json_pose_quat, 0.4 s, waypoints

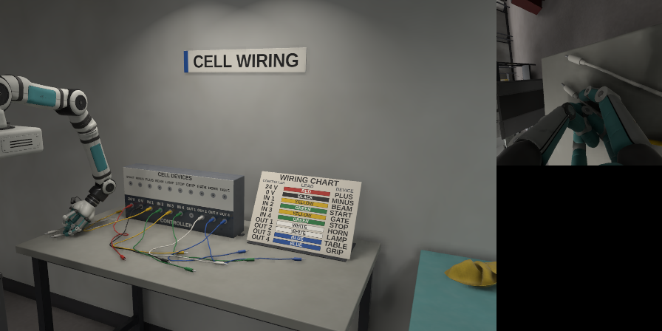R 424 140 15, -64 31 -70, 25 -78 -58, 20, tips 0 28 98, 12 -4 146, -7 -11 121, -7 10 146, -26 -8 109. Base. Camera -724 -1243 643, 89 42 -20, 43 -90 1
{"arm": {"position": [0.424, 0.140, 0.015], "rotation": [0.248, -0.895, -0.223, 0.295], "gripper": 0.020, "thumb": [0.000, 0.028, 0.098], "index": [0.012, -0.004, 0.146], "middle": [-0.007, -0.011, 0.121], "ring": [-0.007, 0.010, 0.146], "little": [-0.026, -0.008, 0.109]}, "base": [0.000, 0.000, 0.000]}

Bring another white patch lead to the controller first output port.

{"arm": {"position": [0.421, 0.141, 0.011], "rotation": [0.246, -0.895, -0.228, 0.293], "gripper": 0.032, "thumb": [0.000, 0.028, 0.100], "index": [0.027, 0.000, 0.150], "middle": [-0.009, -0.013, 0.118], "ring": [-0.008, 0.026, 0.150], "little": [-0.026, -0.008, 0.108]}}
